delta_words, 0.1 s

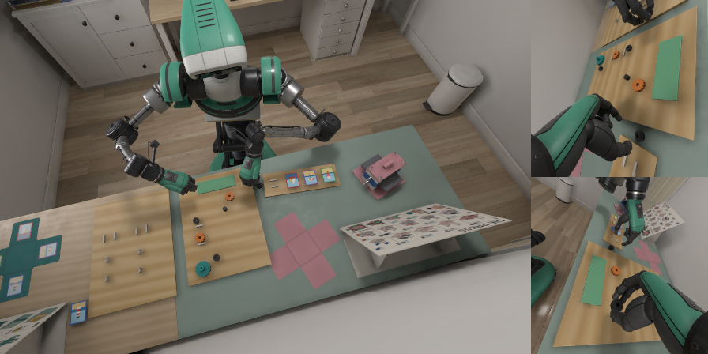R -348 916 402, 1 100 1, 99 -1 -12, 17, tips 15 32 124, 24 63 125, 5 64 125, -10 43 56, -22 42 51. L -84 937 442, 23 97 0, 50 -11 86, 26, tips 15 -17 124, 15 -72 125, 6 -43 74, -9 -40 65, -21 -39 59. Base. Camera 1021, -3 90 43, 100 4 0

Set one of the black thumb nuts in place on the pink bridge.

R close 15t501517495i498492498m500492497r500499500l500500500 L right 2 down 2 away 1 tipnear 2 ccw 7 tipright 6 close 3t500495500i500502500m501500500r500500501l500500501 B500500500
